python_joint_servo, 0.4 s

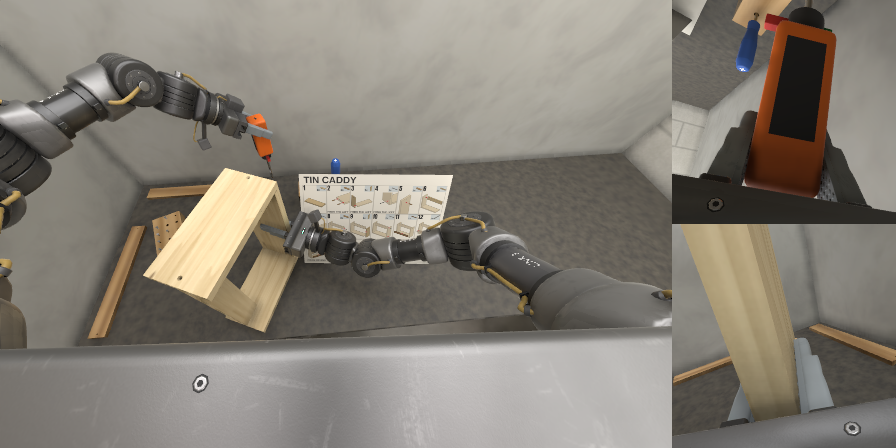R joints 49 9 -111 80 37 4 -124, 477 174 197, 34 94 6, 94 -34 0, 18. L joints 82 39 -83 77 -45 15 68, 696 177 332, 34 -68 -65, 89 45 0, 42. Torso joints 863. Base. Camera 120 0 764, 53 -2 -85, -3 -100 0
right.servo_j([0.858, 0.150, -1.939, 1.389, 0.640, 0.067, -2.173])
right.gripper.move(0.018)
left.servo_j([1.428, 0.675, -1.456, 1.339, -0.784, 0.253, 1.187])
left.gripper.move(0.042)
torso.move(0.863)
base.move(0.000, 0.000, 0.000)

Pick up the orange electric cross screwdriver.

right.servo_j([0.854, 0.154, -1.932, 1.396, 0.641, 0.069, -2.151])
right.gripper.move(0.000)
left.servo_j([1.377, 0.946, -1.417, 1.490, -0.744, 0.200, 1.241])
left.gripper.move(0.032)
